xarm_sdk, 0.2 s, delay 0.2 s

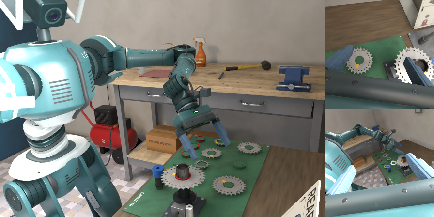R 266 -289 389, 32 93 -19, 94 -34 -6, 110. L 532 61 149, 63 -32 -71, -47 -88 -1, 110. Base. Camera 792 -633 536, -47 82 -33, 88 48 -7
right.set_servo_cartesian([265.9, -288.8, 389.4, -163.9, -78.4, 54.4])
right.set_gripper_position(850)
left.set_servo_cartesian([532.2, 61.0, 148.9, -179.3, -44.7, -28.3])
left.set_gripper_position(850)
base.move(0.0, 0.0, 0.0)

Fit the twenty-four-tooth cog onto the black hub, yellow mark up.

right.set_servo_cartesian([266.1, -288.8, 389.3, -163.8, -78.4, 54.3])
left.set_servo_cartesian([557.0, 112.7, 75.3, -179.3, -47.1, -21.5])
base.move(-0.2, 0.1, 0.0)
